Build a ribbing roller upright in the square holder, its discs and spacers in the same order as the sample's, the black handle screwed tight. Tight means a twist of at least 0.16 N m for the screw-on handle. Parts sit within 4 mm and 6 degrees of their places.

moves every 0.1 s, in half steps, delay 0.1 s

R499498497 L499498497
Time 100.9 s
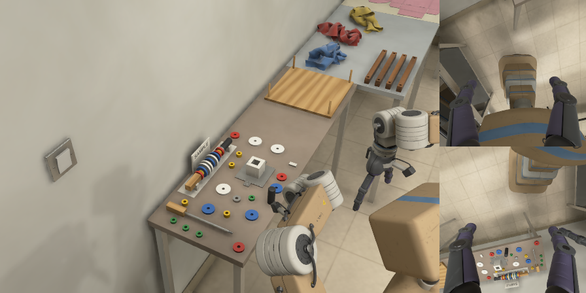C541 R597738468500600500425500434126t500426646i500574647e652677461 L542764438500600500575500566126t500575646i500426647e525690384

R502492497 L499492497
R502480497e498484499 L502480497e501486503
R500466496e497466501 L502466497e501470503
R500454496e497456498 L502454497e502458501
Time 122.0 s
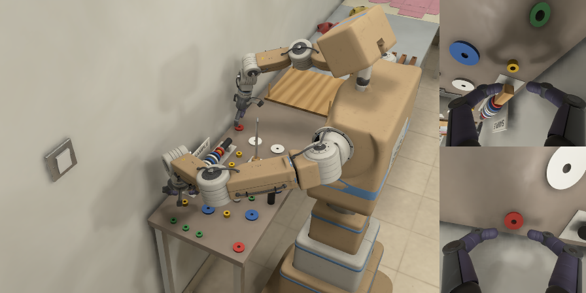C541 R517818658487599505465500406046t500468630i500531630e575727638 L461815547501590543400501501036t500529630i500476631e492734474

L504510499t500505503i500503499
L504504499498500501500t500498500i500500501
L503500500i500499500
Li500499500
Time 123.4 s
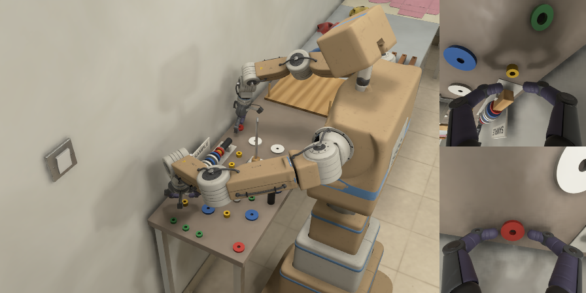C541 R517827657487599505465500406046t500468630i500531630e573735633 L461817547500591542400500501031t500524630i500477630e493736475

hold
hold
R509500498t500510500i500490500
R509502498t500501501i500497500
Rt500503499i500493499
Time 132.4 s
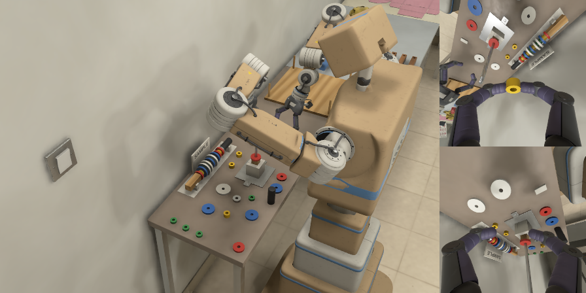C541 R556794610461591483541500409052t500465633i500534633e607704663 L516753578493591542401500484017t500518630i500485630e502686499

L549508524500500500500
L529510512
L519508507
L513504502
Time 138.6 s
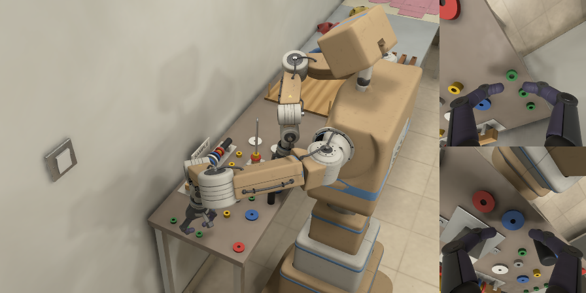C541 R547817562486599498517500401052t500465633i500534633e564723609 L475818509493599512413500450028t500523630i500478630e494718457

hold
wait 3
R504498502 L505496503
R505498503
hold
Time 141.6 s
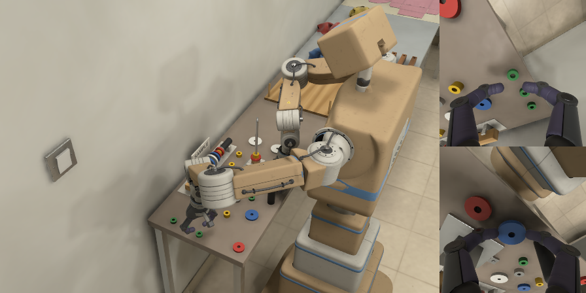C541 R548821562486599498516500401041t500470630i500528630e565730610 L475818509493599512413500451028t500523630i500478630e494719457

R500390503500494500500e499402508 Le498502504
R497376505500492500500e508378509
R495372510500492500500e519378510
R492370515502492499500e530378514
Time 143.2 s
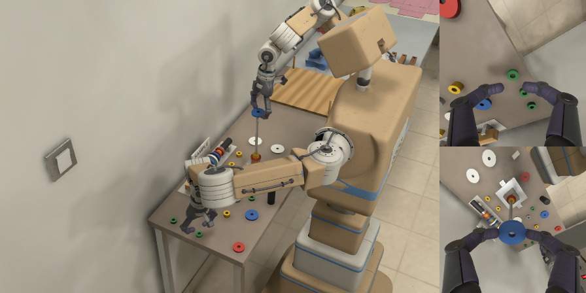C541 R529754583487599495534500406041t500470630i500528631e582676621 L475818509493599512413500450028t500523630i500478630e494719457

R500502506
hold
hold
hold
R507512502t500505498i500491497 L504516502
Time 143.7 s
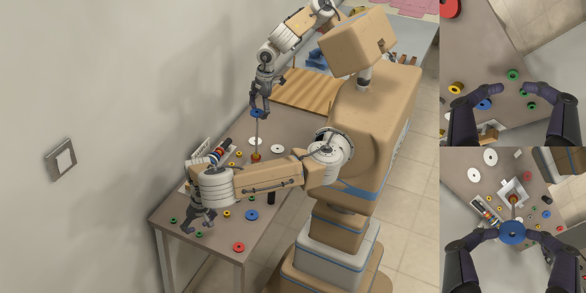C541 R529755584487599495533500406041t500470630i500528631e581677621 L475818509493599512413500450028t500523630i500478630e494719457

R508526504 L503536503
R507534502t500506498i500490497 L501542502
R504538502i500491497 L501534502
R503544500496500511500 L503518500
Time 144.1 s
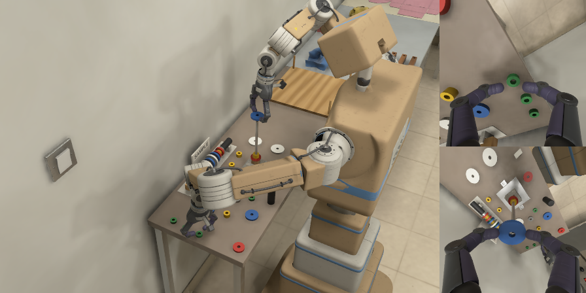C541 R529759584487599495533500406036t500472630i500525630e580679622 L475824510493599512413500451028t500523630i500478630e493722459

R504548502492500522500t500503499i500496499
R507554502490500532500t500499502i500505503 Li500499501
R506538500492500525500t500499502e508528540
hold
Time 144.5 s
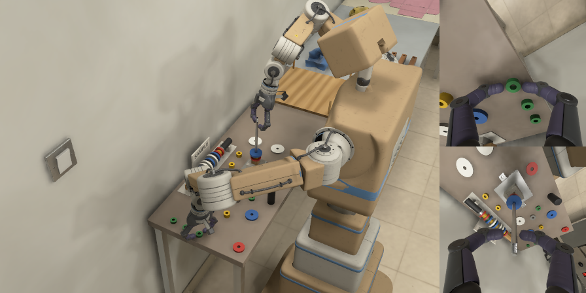C541 R529770585473596491533501406025t500477629i500519628e580687631 L475827510493599512413500451028t500523630i500478630e493724460

Lt500500501
R503498500 Li500498501
Rt500498500i500501500 Lt500497501i500501501
Rt500490503i500513507 Lt500495500i500504500
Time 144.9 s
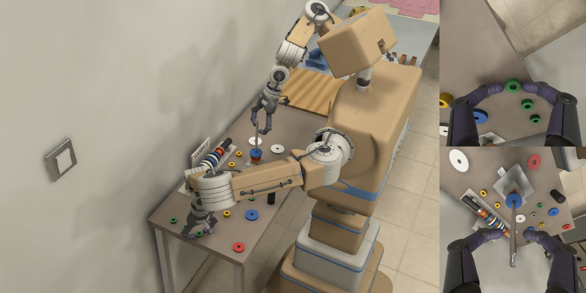C541 R529772584469595490533501406032t500476630i500524631e580687633 L475827510493599512413500450028t500523630i500478630e493724460

R503496500t500487506i500513507 L504496499i500505500
R503494500 Lt500497500i500505500
R506494500 Lt500502500i500500501
R526492509t500499501 Lt500500498i500503498
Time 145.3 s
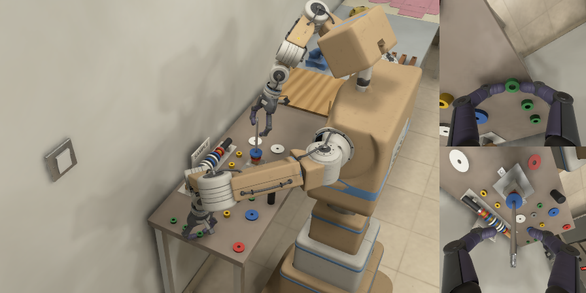C541 R529772584469595490533501406055t500464636i500536637e580687633 L475827509493599512413500450021t500519630i500481631e493724459

R552492519 Lt500497497i500507496
R571506534502498496500 Lt500494497i500509495
R575526549504496492500 Lt500495498
R561556563506492485500t500499501 L503494500t500494498i500508497
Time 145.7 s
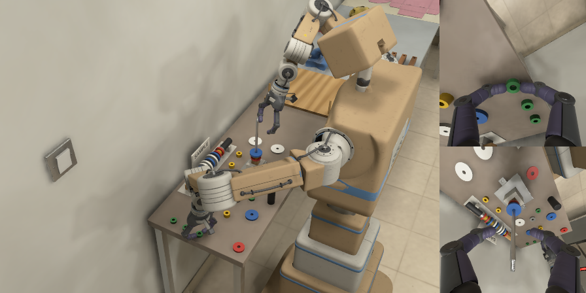C541 R538772588470595490534501406057t500463637i500537638e585686639 L475827509493599512413500450018t500519629i500484629e493724459

R543582573506488479500 L503488500
R535596578509486477500e500556531 L503466503i500509497
R533600579511486475500e495558522 L506440508
R530602576512488477500e489556512 L522420526500504500500
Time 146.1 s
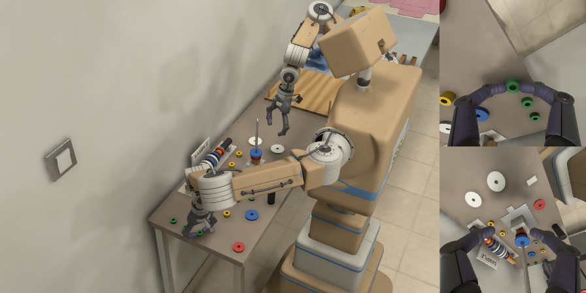C541 R548788603483598493541500409058t500462638i500537638e588696648 L475824510493599512413500450018t500518629i500483630e494722459

R529602572512488480500 L540412550500508500500
R521584553510492487500 L551408570499512498500
R512558527505496493500 L556410579499514498500
R506538508 L560412580499514498500e495446572
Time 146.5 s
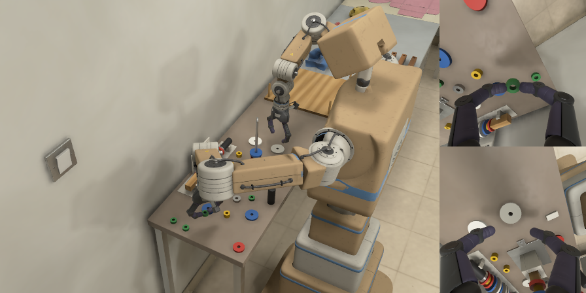C541 R554809618499600499548500412058t500462638i500537638e586708650 L482806519493599513411500455018t500518629i500484630e493713462

R505524503 L561410582499512498500e500440578
R504512502 L560412580499512498500e508442577
R503508500 L560410583500514500500e517438582
L560414580500514500500e527430579
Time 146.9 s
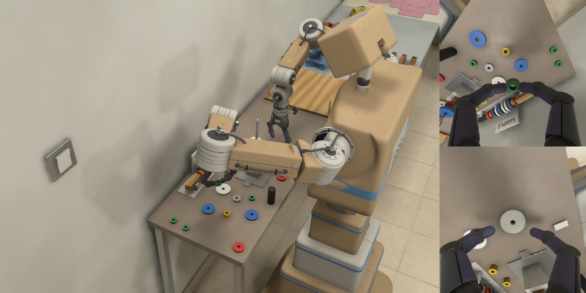C541 R555816619500600500549500413058t500462638i500537638e585712650 L494788536495599513407500464018t500518629i500484630e493701477

L561410582500514500500e536428577
L560412580499512498500e541438573
L559412579500512497500e551438570
L560412580502514499500e560438568
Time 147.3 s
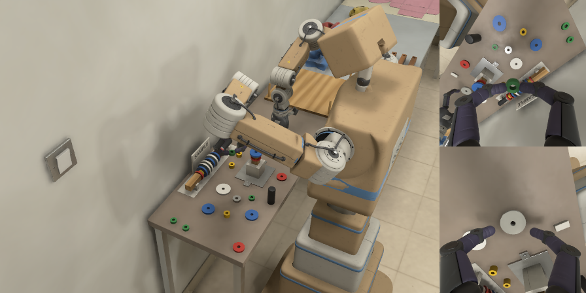C541 R555816619500600500549500413058t500462638i500537638e585713650 L506770553495599513404499473018t500518629i500484630e501686493

L560416580502514499500e565448568
L561438582500510500500
L561470585500506500500
L552494571502504499500
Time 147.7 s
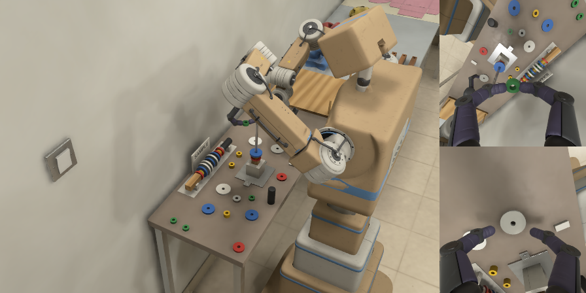C541 R555816619500600500549500413058t500462638i500537638e585713650 L519753571497599513402500481018t500518629i500484630e514675508

L538508549
L523510528
L513508515
L508504509
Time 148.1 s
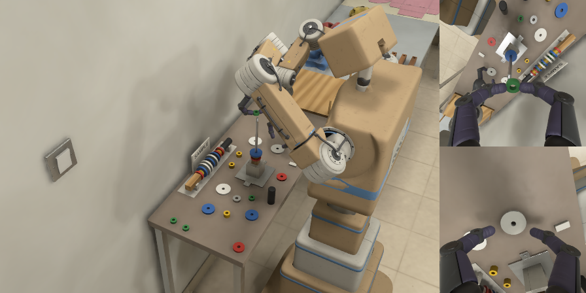C541 R555816620500600500549500413058t500462638i500537638e585713650 L528754583498599513401500483018t500518629i500484630e522677519

L505500503
L503500500
hold
hold
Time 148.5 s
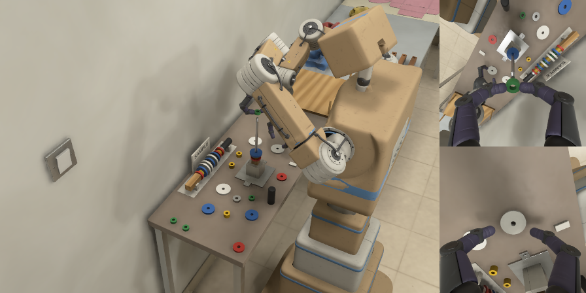C541 R555816619500600500549500413058t500462638i500537638e585713650 L529755585498599514401500483018t500518629i500484630e523677521

L502496496
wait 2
R499496496 L499498493
L501498492
hold
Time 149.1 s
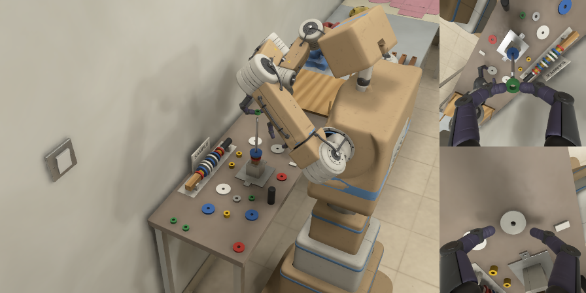C541 R555816619500600500549500413058t500462638i500537638e585713650 L529755585498599514401500483018t500518629i500484630e523677521

hold
hold
R502518496 L502510496
R502538493 L503522495
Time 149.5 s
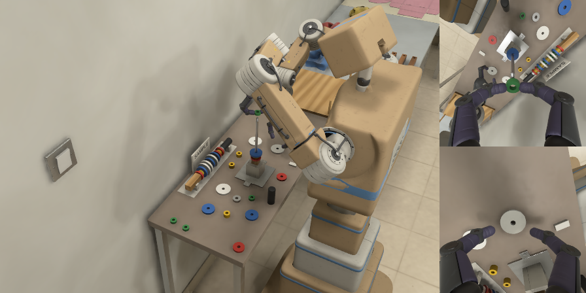C541 R554817619499600500549500413058t500462638i500537638e585713650 L529755584498599514401500483018t500518629i500484630e522677520

R500542494 L502530496
R500534497 L500534497501500502500
R502520496 L500538497507500502500
L502542496515500503500
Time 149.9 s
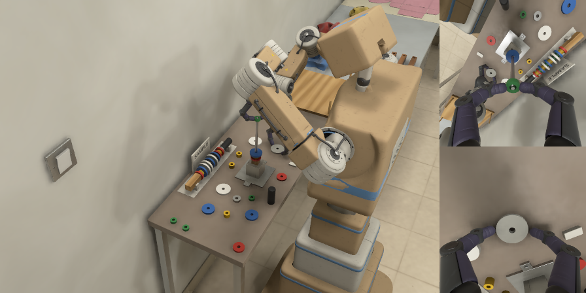C541 R554825619500600500549500413058t500463637i500537638e583719648 L529762584497599514401500483018t500518629i500484630e520681522

L500556494531500505500e446534467
Ri500501501 L500566494543500508500
Ri500502501 L503574495534500506500
L503580495517500501500
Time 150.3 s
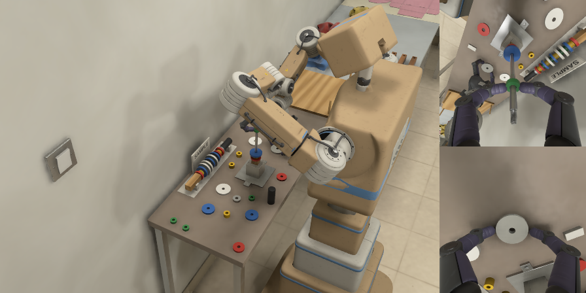C541 R554825619499600500549501413058t500462637i500536637e583720648 L529775584493593536401500483018t500518629i500484630e510688516

L502580499
L502580499
Rt500500501i500503501 L500570497
R503502497 L502554496e496536508
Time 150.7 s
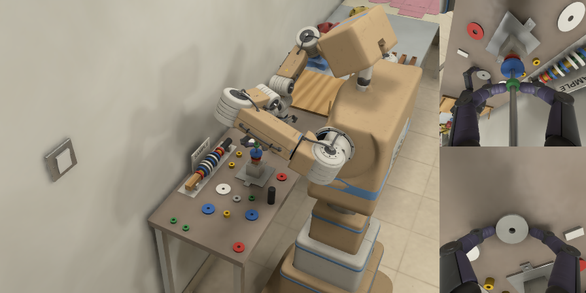C541 R554825619499600500549501413058t500462637i500536637e583720648 L529793585493592539401500483018t500518629i500484630e506701518

L502532496
hold
hold
hold
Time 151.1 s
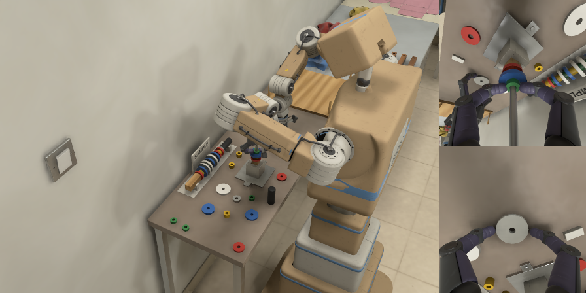C541 R554825619499600500549501413058t500462637i500537638e583720648 L529799584493591540401500483018t500518629i500484630e505706520

Ri500503502
Ri500504502
R503504497t500509495i500489494 Lt500497499i500505498
R503508497t500512493i500489493 L502496499t500499500i500501500
R504510499e500518500 Lt500502500i500498500
R504506499t500498503i500501502e501518502 L502494496t500504500i500496500
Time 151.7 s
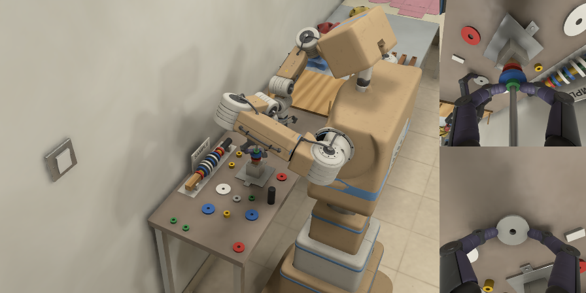C541 R555826619499600500549500413047t500468633i500532633e583720648 L529798584493592540401500483019t500519630i500483630e505706520

R503504497t500499504i500497503e505518503 L504494481t500504500
Re500514500 L508492454i500497500
R503508497t500501500i500496499 L499494430i500498500
Rt500502499i500495498 L479498413497496500500i500498500
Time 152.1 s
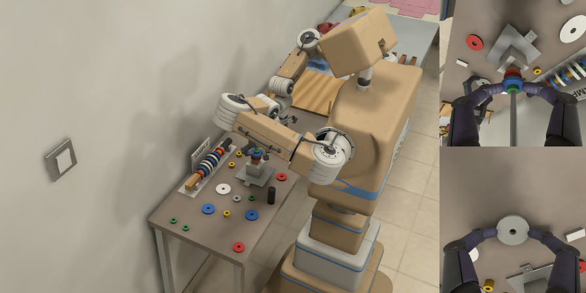C541 R555826619499600500549500413049t500467634i500532634e584722649 L530798578493591540401500483027t500523630i500479630e504705517

R504504499t500503498i500495498 L448502416494492500500
R504494499 L417510426490488498500e462502414
R503472497 L398516435489486496500e469504414
R499442496i500496498 L389516434487486498500
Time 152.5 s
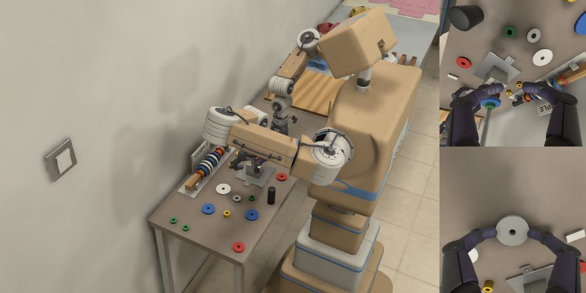C541 R555825619500600500549500413048t500467633i500531633e584722649 L516799561492593535403500477029t500523630i500478630e497705502

R495418488500502500500 L391516435487486498500
R486396478500504500500t500503499 L390516438489486496500
R479384468500506497500e491422476 L389518437489486496500
R475380464500508497500e489416465 L390516438490486498500
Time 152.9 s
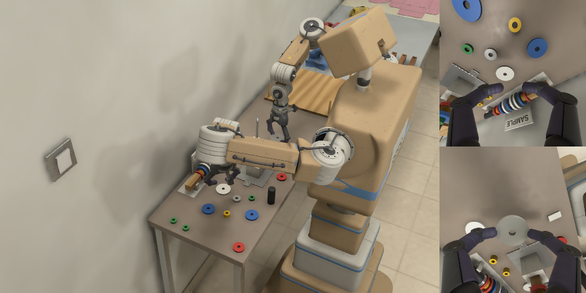C541 R552807615499600500547500412048t500467633i500531633e585711650 L492804548492596526406501467029t500523630i500478630e492707485

R474376459500508500500e493414461 L389516437490484498500e498524473
R474378459500508500500 L392516437487486498500
R472374461499510498500e500420450 L389520437489486496500
R475378461500510497500e505416441 L393522441490486498500e497534521
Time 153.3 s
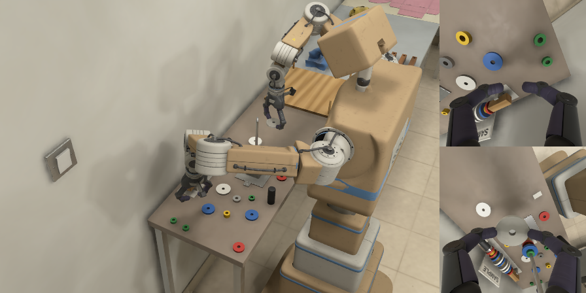C541 R546781607499600500542501409048t500467633i500532632e584693642 L468808534493598518410501457029t500523630i500478630e491710477

R475378461500508497500e510416431 L417526455492488499500e498540528
R472374458499508498500e514418423 L454532473494492500500
R466400450497508500500e503438414 L485530492
R453444435500506500500 L497522500
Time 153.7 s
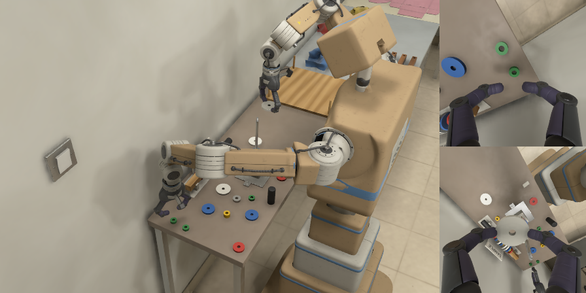C541 R540756598500600500535500406048t500467633i500532632e587675629 L452815525494599513413501451029t500523630i500478630e491717481

R452482433 L498514501
R465506449 L499508498
R480516470
R489512483
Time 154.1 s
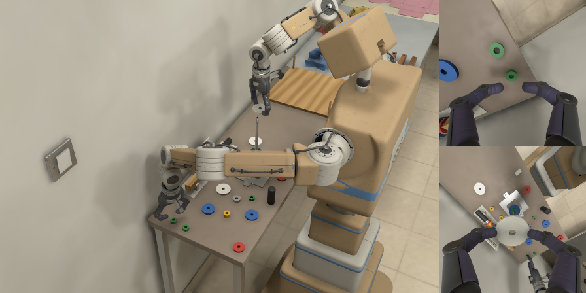C541 R531753586501600501534500406048t500467633i500532632e582673612 L451818525494599513413501451029t500523630i500478630e491720483

R494506490
R499502493
R502500496
hold
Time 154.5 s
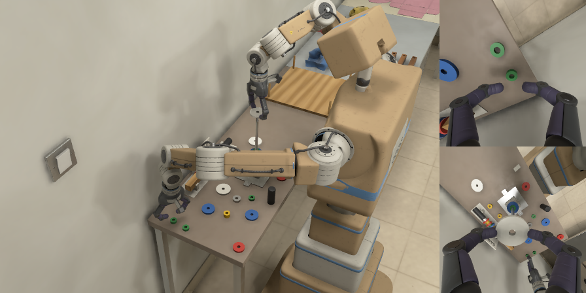C541 R529754584500600500534500406048t500467633i500532632e579675609 L452818525493599513413500451029t500523630i500478630e491720482

hold
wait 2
L504498502
R505500503 L505498503
hold
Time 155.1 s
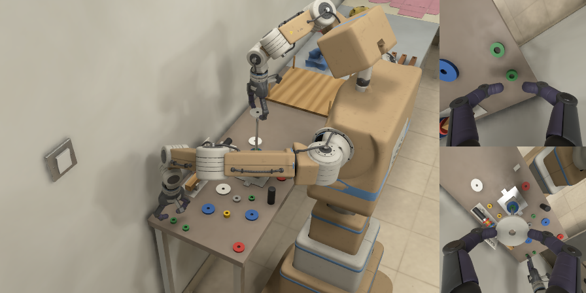C541 R529755584500600500534500406048t500467633i500532632e579675609 L452818525493599513413500451029t500523630i500478630e491720483

L504496502
hold
hold
R504510499 L503516500
R504526499t500504498i500494498 L504536502
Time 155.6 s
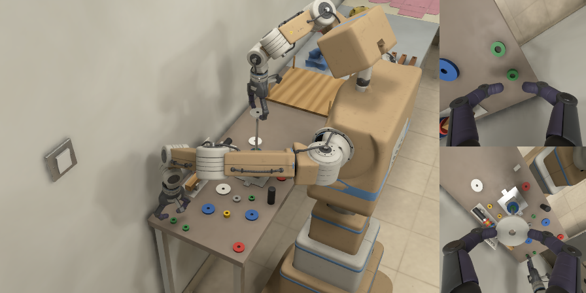C541 R529755584500600500534500406048t500467633i500532632e579675609 L452818526493599513413500451029t500523630i500478630e491720483

R503536500t500505498 L504542502
R504536502498500501500 L503534500
R504534502496500508500 L503518500
R506532500494500518500
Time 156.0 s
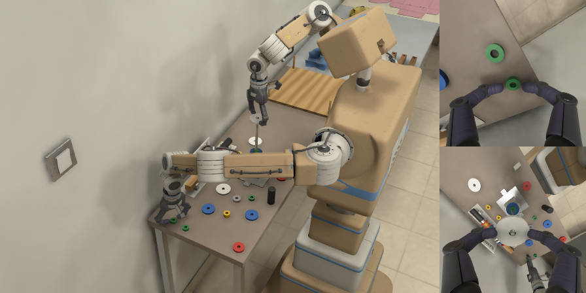C541 R529762584500600500534500406047t500467632i500531632e577679611 L452827526494599513413501451029t500523630i500478630e492726486

R507532502492500528500 Li500499501
R504532502487500534500 Lt500501501
R504530502486500536500 Li500499502
R506532500486500536500e516528562 Lt500501502
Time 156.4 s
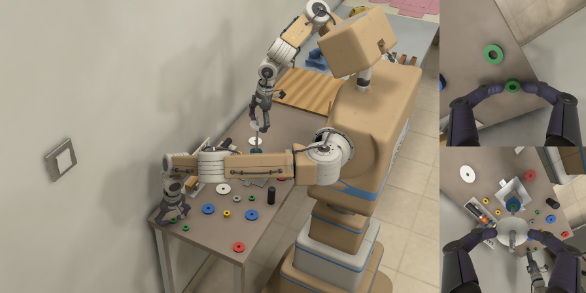C541 R529769584482598494534501406047t500467632i500531632e579683625 L452827526493599513413500451028t500523629i500478630e492727486

R504544499489500527500e505534543 L504500499
R504560499493502519500 Li500498502
R503572500
R501576502
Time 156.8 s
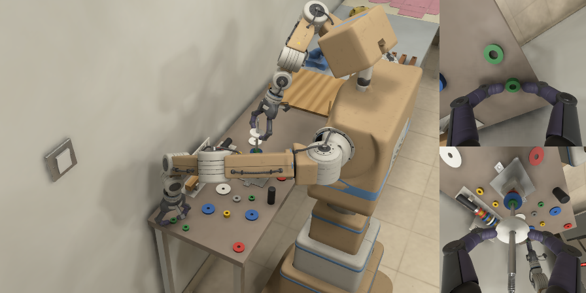C541 R529779584463592487533500406047t500467632i500532632e580690634 L452827526493599513413500451028t500523630i500479630e492727486

R503570500 Li500497502
R504560502 Lt500501502
R504534502
hold
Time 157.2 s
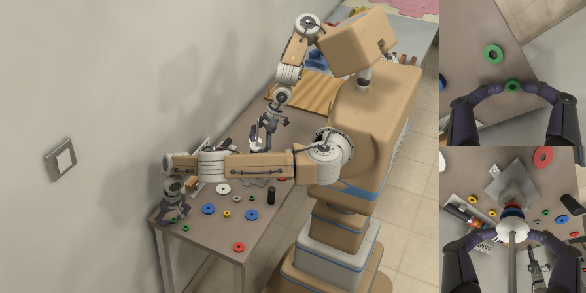C541 R529795584462591487533500406047t500467632i500532632e575702635 L452827526493599513413500451028t500523630i500478630e492727486

R503498500 Li500497502
Lt500502502
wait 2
R500498500
hold
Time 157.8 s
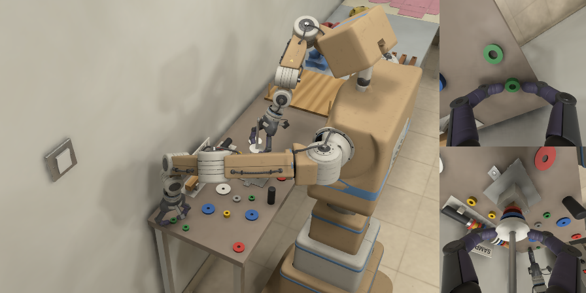C541 R529796584462591487533500406047t500468632i500531632e575703635 L452827526493599513413500451028t500522630i500478630e492727486

Lt500503502i500496503
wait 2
Rt500502499i500497499 L504500499t500496501i500504501
R503496500t500499500i500499500 L506498498t500496500i500505500
R503494500t500498503i500502503 L506498498t500496500
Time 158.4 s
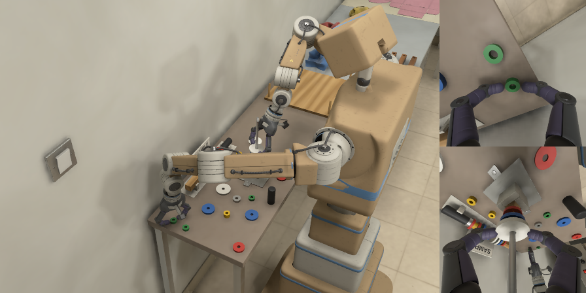C541 R528796584462591487533500406048t500467632i500532632e575703635 L452827526493599513413500451025t500521630i500479631e492726486

R507494502t500496506i500504506 Lt500497500i500505500
R532492510i500503505 Lt500501499i500502499
R555492522500498500500e523484528 Lt500499499i500505498
R560498546502496496500i500501501 L504496499t500496498i500508496
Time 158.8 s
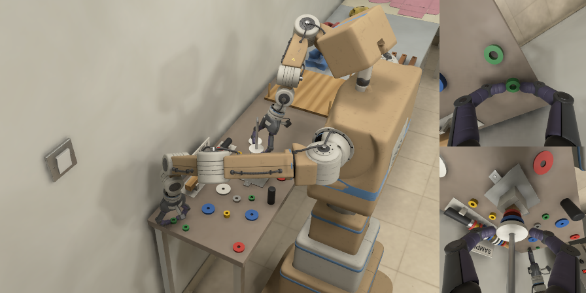C541 R532795585462591487533500406056t500463637i500536638e576702636 L452827526493599513413500451020t500519630i500483630e492726485

R551508570505494488500t500499500i500501500 Lt500495498i500509496
R521520593508492478500 L503490500t500493497i500509496
R491530607511490473500i500501500 L503482500
R476536614512488471500i500501500 L507458502
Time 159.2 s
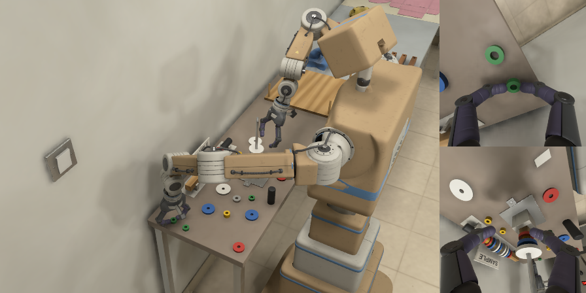C541 R539798602473596489538500408057t500462638i500537638e584701646 L452826526493599513413500451018t500518629i500484630e491726485

R473536614512486471500 L516434510500502500500i500509496
R475540613515486471500 L539416527500506500500
R476542602516488476500e463546471 L561408545499508498500
R486542567511492485500e471558478 L577406558499512498500
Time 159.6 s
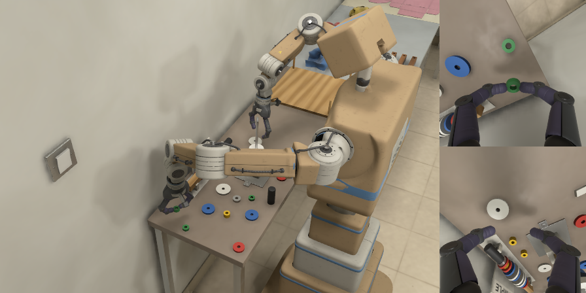C541 R534807626494600496547499412058t500462637i500537638e582705646 L457812530493599513412500453017t500518629i500484630e491718481

R497540531505498493500 L585408564499512498500
R501530510504500499500 L587412563499512498500
R501518504 L587414563499514498500
R501510502 L585414564499514498500
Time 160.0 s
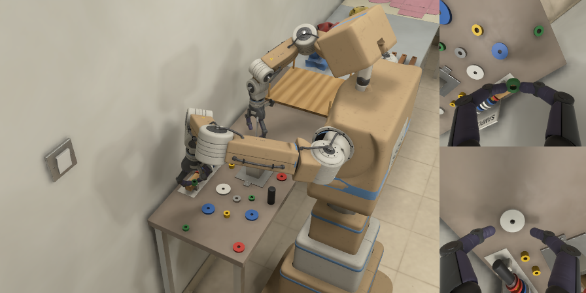C541 R533815633500600499549500413058t500462637i500537638e578714643 L474793543494599513408499461017t500518629i500484630e492706484

R503504500 L585412564499514498500
R503500500500500500500 L587412566500514497500e529446556
L587412566500512497500e540434560
L587412563499512498500e549434561
